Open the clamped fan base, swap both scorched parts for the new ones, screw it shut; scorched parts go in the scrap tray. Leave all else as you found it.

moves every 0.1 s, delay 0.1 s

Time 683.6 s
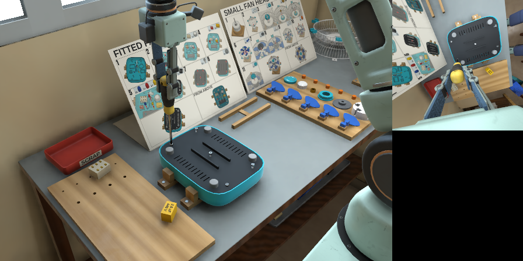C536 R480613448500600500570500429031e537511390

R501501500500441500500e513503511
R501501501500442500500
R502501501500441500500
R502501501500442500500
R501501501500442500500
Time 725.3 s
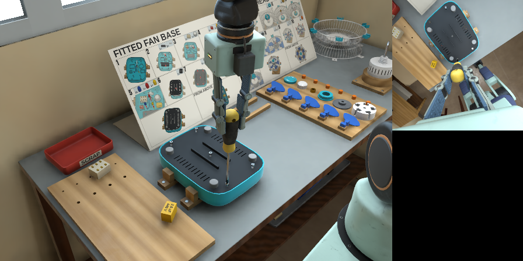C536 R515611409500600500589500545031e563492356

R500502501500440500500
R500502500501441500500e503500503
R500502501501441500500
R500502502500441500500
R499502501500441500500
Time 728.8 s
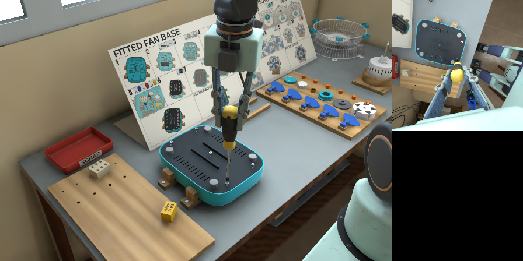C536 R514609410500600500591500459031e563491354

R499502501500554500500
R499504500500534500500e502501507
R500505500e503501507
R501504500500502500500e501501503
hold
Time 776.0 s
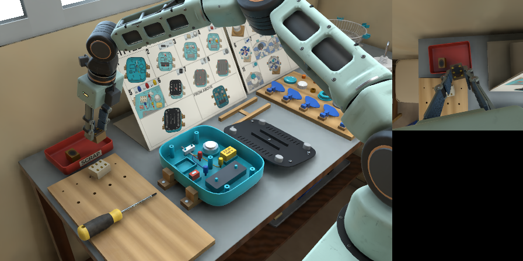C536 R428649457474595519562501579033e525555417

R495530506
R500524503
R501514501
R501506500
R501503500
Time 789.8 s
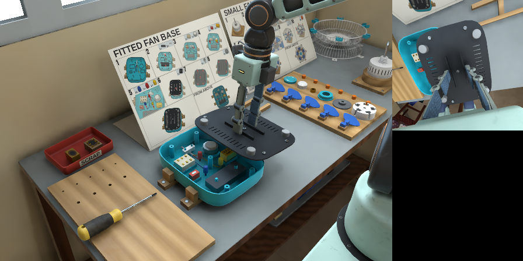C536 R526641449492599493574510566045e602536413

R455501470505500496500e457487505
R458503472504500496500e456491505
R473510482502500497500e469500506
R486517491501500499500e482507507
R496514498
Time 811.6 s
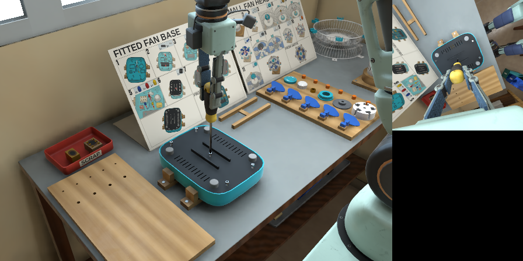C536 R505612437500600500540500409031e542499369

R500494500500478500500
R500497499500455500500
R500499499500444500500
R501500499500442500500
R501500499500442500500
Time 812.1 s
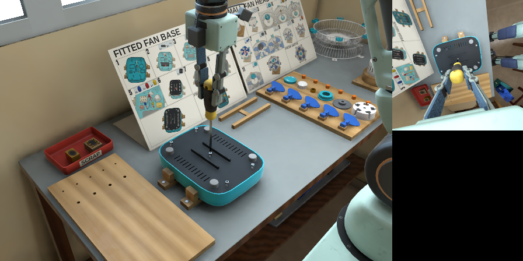C536 R505610437500600500583500444031e545498370

R501500499500442500500
R501500499500442499500
R501500500500442499500
R501499500500442500500
R502499500500442500500
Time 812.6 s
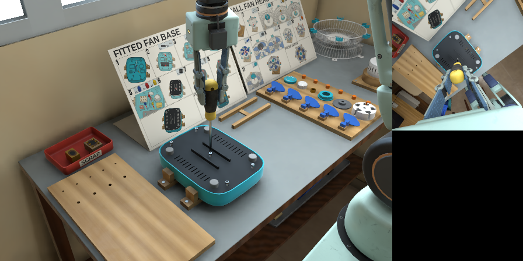C536 R505610436500600500593500537031e548498372

R501500500500442500500
R501500501500441499500
R501500501500441499500
R501500501500442500500
R500500501500442500500
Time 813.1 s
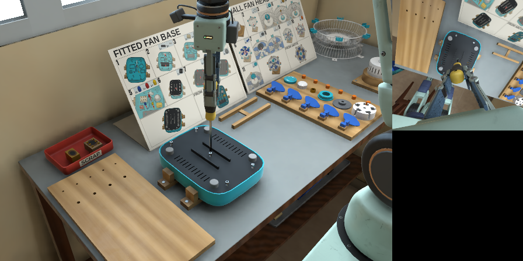C536 R506610437501600500512500599031e551498374

R500500501500442500500
R500499501500441500500
R500499501500442500500
R499500502500442500500
R499500501500442500500
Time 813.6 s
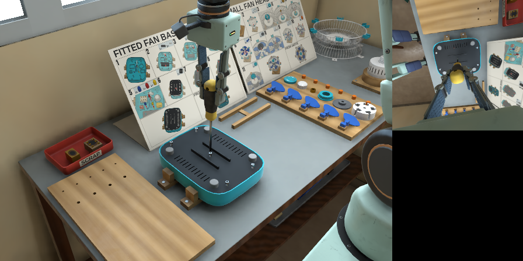C536 R506610437500600500417500556031e554498376

R499501501500442500500
R499502500500446500500
R499504501500466500500
R500506500
R500504500
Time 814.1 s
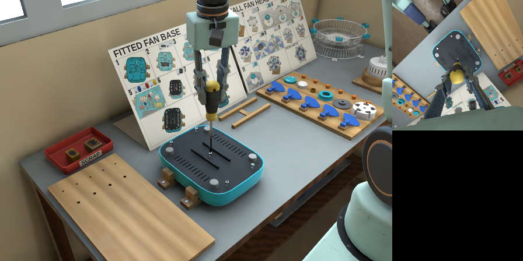C536 R506611438500600500406500466031e557500380

R500501500501500500500
hold
hold
R501501501500524500500
R501502500500548500500
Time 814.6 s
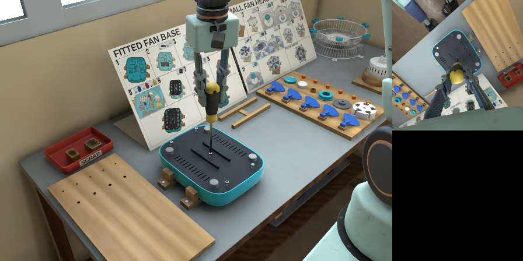C536 R506612437500600500406500465031e557500380

R501502499500557500500
R501502499501558500500
R501502499500559500500
R500502499500559500500
R500502498500559500500
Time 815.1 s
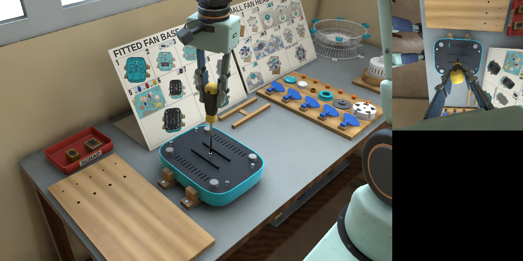C536 R506612437500600500420500559031e554499377

R500502498500558500500
R500502498500559500500
R499502499500559500500
R499502499500559500500
R499502499500559500500
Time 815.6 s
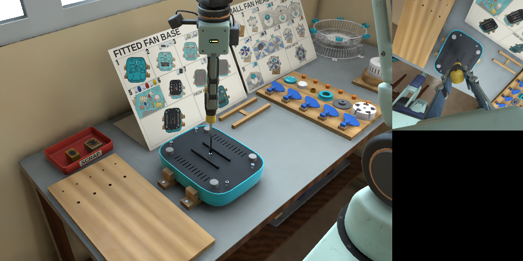C536 R506612436500600500515500599031e550498374

R498502499500558500500
R498502499500558500500
R498502499500558500500
R498502500500559500500
R498502500500559501500
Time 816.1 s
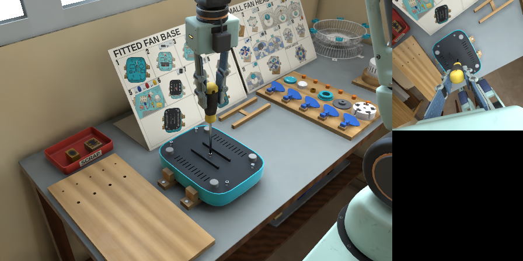C536 R506612436500600500594500533031e546499372

R499502501500560501500
R499502501500559501500
R499502501500558500500
R499502501500558500500
R499501501500554500500
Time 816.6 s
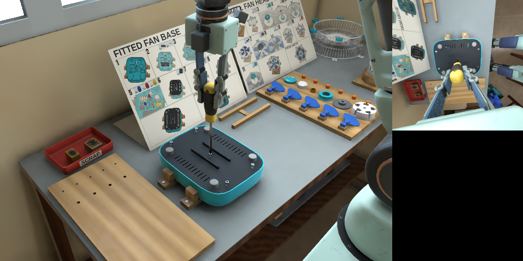C536 R505612437500600500573500432031e542499370

R499498500500535500500
R499495500500509500500
R500494499500478500500
R501497499500455500500
R501499499500444500500
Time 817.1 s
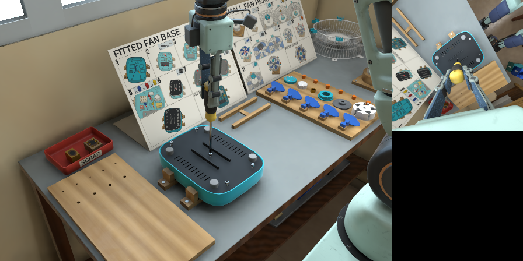C536 R505611437500600500551500414031e542499369

R500499499500442500500
R501500499500443500500
R501500499500442500500
R501500499500442500500
R501500499500442500500
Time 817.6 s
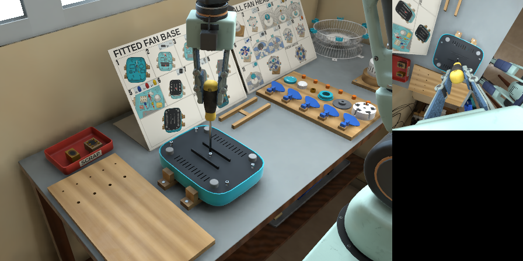C536 R505611436500600500600500505031e546498371

R501500500500442499500
R502499500500442499500
R501499500500442500500
R501500501500443500500
R501500501500441500500
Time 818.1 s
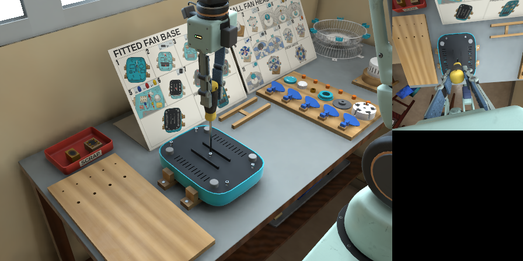C536 R506611436500600500552500585031e549498372

R501500501500442500500
R501500501500443500500
R500500502500442499500
R500500502500442499500
R500500501500442500500
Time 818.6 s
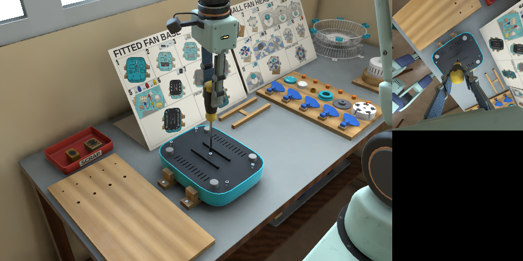C536 R506611437501600500439501579031e553499376

R499499501500443501500
R499499501500441500500e510501508
R499501501500442500500
R499502501500446500500
R499504501500466500500
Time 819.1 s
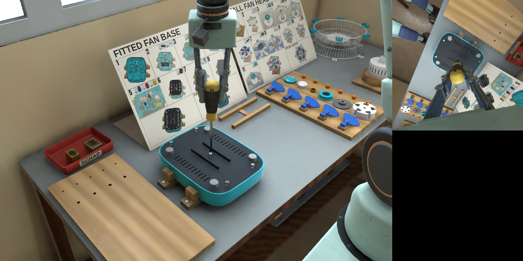C536 R506611437500600500400500495031e556499379

R499506500500487500500
hold
hold
R501502500501524500500
R501502500500548500500
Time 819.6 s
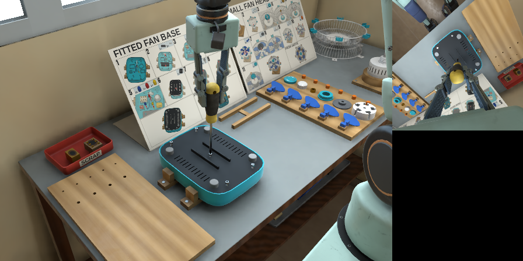C536 R506613438500600500406500465031e557500381

R501502500500559500500
R501502499500560500500
R501502499500560500500
R501502498500559500500
R500502498500559500500
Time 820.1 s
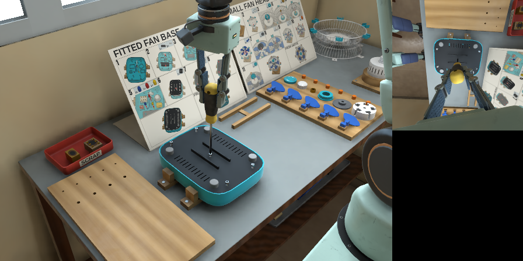C536 R506613437500600500426500568031e553499377

R500502498500559500500
R499502498500560500500
R499502499500559500500
R499502499500559500500
R499502499500558500500
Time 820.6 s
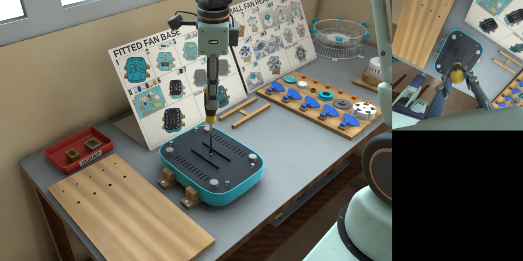C536 R506613436500600500515500599031e550498374

R499502499500560500500
R499502499500559500500
R498502500500558500500
R498502500500559500500
R498502500500560501500
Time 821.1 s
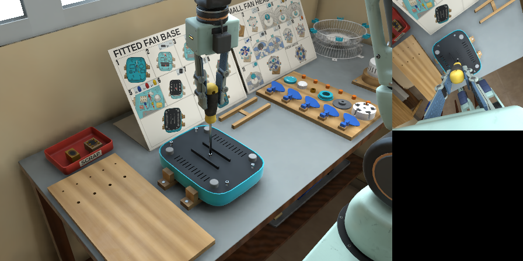C536 R506613436500600500594500534031e546499372

R499502500500560501500
R499502501500559500500
R499502501500559500500
R499502501500559500500
R500501501500555500500
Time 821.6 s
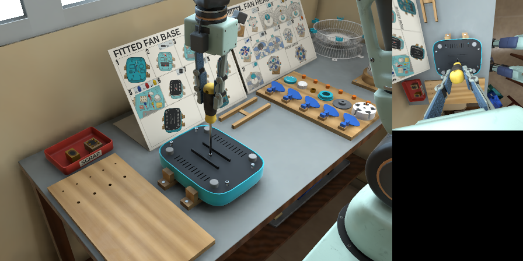C536 R505613437500600500574500432031e542499370

R500498501500534500500
R500495500500510500500
R500494499500479500500
R500497499500455500500
R500499499500443500500
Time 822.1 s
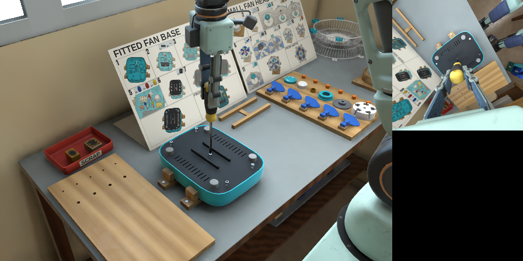C536 R505611437500600500543500410031e541499369

R501500499500443500500
R501500499500442500500
R501500499500443500500
R501499499500441500500
R501499500500441500500
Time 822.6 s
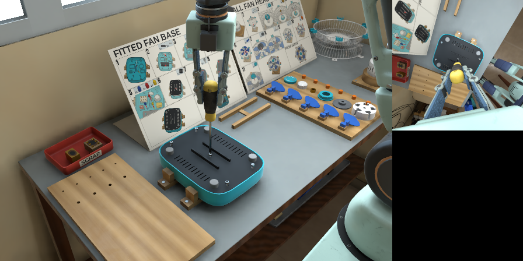C536 R505611436500600500600500493031e545498371

R502500500500441500500
R502500500500441499500
R501500500500442499500
R501500501500442500500
R501500501500441500500
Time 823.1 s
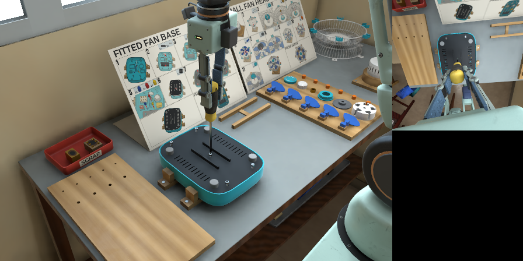C536 R506611436500600500552500585031e549498373

R501499501500442500500
R500499501500442500500
R500500502500442500500
R500500502500442500500
R500500501500442500500
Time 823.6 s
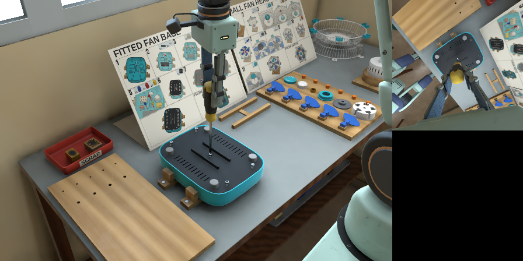C536 R506611437500600500449500586031e552498375

R499500501500443500500
R499500501501441500500
R499500501501442500500
R499501500500445500500
R499504500500466500500
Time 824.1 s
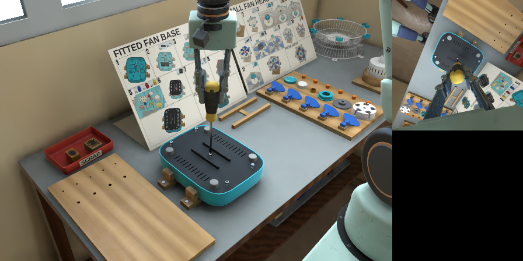C536 R506611438500600501400500495031e555499378

R500506501500488500500
R500505500
hold
hold
R501502500500524500500
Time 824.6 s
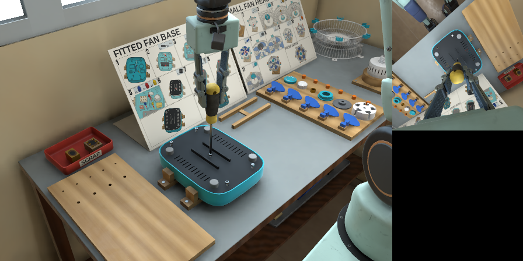C536 R506613438500600500406500465031e556500380

R501502500500549500500
R501502499500558500500
R501502499500559500500
R501502499500559500500
R500502498500560500500
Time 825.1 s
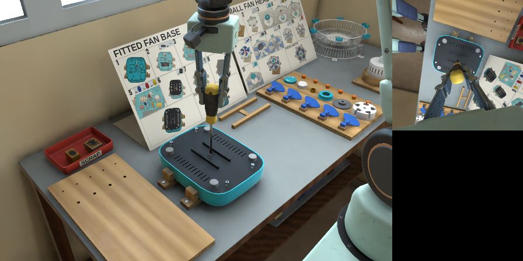C536 R506613437500600500408500540031e554499378

R500502498500559500500
R500502498500559500500
R500502498500560500500
R499502498500559500500
R499502499500559500500
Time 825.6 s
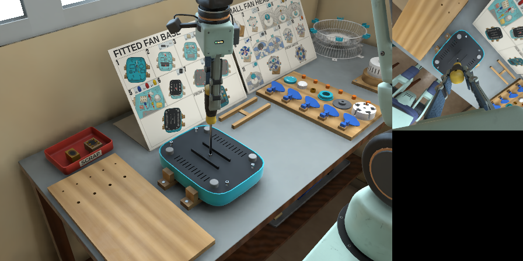C536 R507613437500600500493500600031e550499375

R499502499500559500500
R498502499500558500500
R498502499500558500500
R498502500500559500500
R499502500500559501500
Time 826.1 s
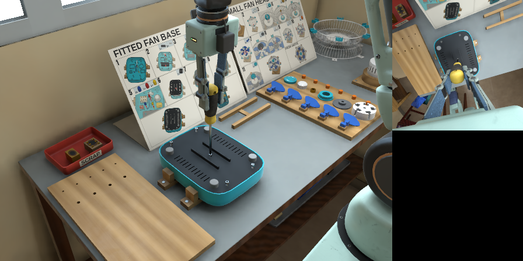C536 R506613436500600500585500553031e546499372

R499503500500560501500
R498503501500560500500
R498503501500559500500
R499503501500560500500
R500502501500560501500
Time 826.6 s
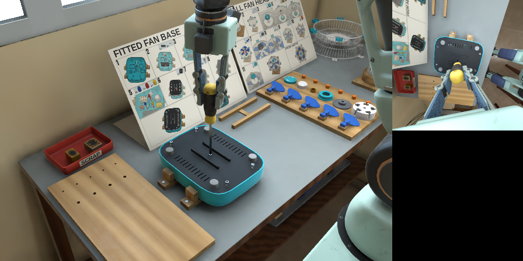C536 R505613437500600500587500450031e542499370

R500502501500555500500
R499498501500536500500
R500495500500510500500
R500495499500479500500
R500497499500455500500
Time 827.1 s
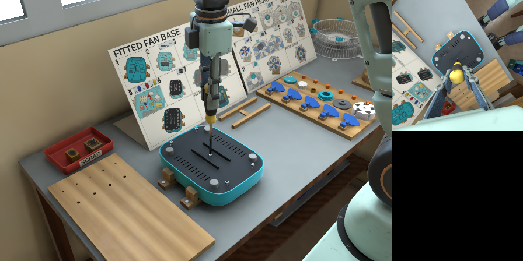C536 R505612437500600500532500405031e539499368

R500499499500444500500
R501499499500442500500
R501500498500442500500
R501500499500443500500
R501500499500442500500
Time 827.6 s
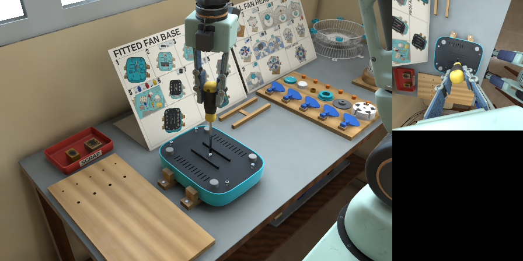C536 R505612436500600500599500484031e544498370

R502500500500443500500
R502500500500443500500
R501500500500443500500
R501499500500441499500
R501499501500441499500
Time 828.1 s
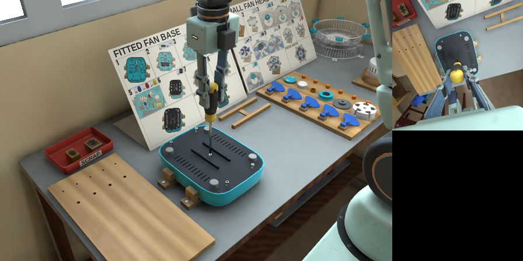C536 R506612436500600500570500572031e547498372

R501500501500443500500
R501500501500443500500
R501500501500442500500
R500500502500442500500
R500500502500442500500
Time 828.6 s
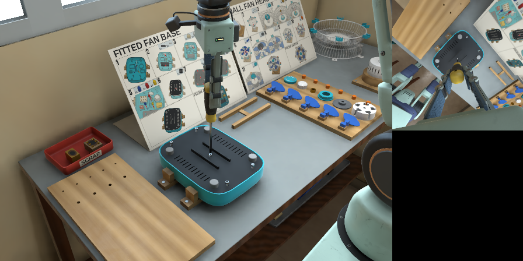C536 R506612437500600500468500595031e551498374

R499499501500441500500
R499499501500442500500
R499500501500442500500
R499501501500442500500
R499502501500446500500
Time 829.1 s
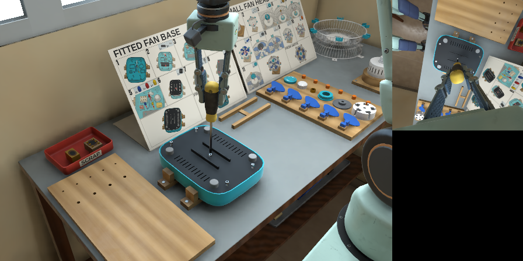C536 R506612438500600500400500505031e555499378

R499504501500467500500
R499506500500489500500
R500504499500498500500
hold
hold
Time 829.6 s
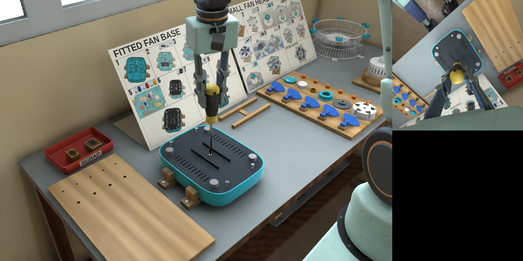C536 R506613438500600500406500465031e556500380

hold
R501502500500524500500
R502502500500548500500
R502502499500559500500
R501502499500560500500
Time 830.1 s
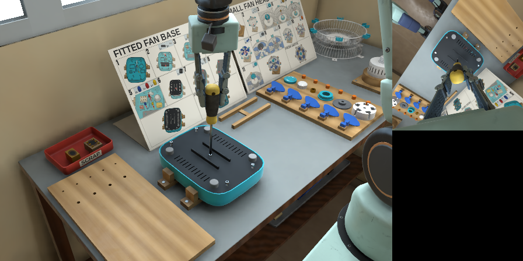C536 R506613438500600500400500497031e555499379

R501502498500559500500
R500502498500558500500
R500502498500559500500
R500502498500560500500
R499502498500559500500
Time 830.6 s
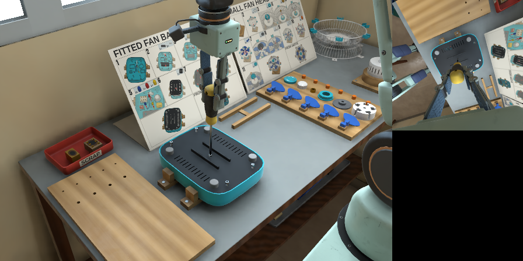C536 R507613437500600500451500587031e551499376

R499502498500560500500
R499502499500559500500
R499503499500558501500
R499503499500559501500
R498503500500559500500
